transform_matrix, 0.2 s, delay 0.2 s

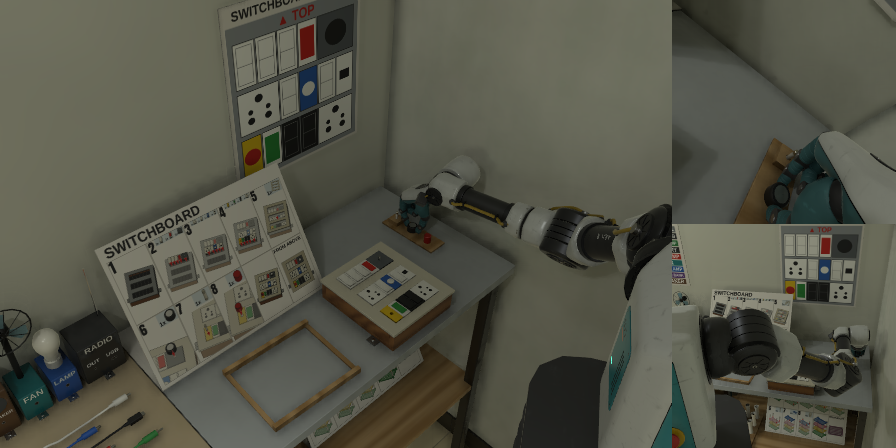R 463 -661 21, 0 0 -100, 88 -48 0, 10, tips 15 29 124, 16 65 125, 6 44 72, -10 40 64, -21 39 57. Base. Camera 237 612 1051, 25 -74 -63, -95 -32 0
matrix: 0.481 0.877 0.000 0.463 0.877 -0.481 0.002 -0.661 0.002 -0.001 -1.000 0.021; gripper: 0.010; thumb: 0.015 0.029 0.124; index: 0.016 0.065 0.125; middle: 0.006 0.044 0.072; ring: -0.010 0.040 0.064; little: -0.021 0.039 0.057
base: 0.000 0.000 0.000

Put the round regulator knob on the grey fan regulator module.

matrix: 0.481 0.877 0.001 0.463 0.877 -0.481 0.003 -0.660 0.003 -0.001 -1.000 0.027; gripper: 0.000; thumb: 0.016 0.043 0.121; index: 0.017 0.051 0.121; middle: 0.006 0.044 0.067; ring: -0.010 0.040 0.059; little: -0.021 0.039 0.054
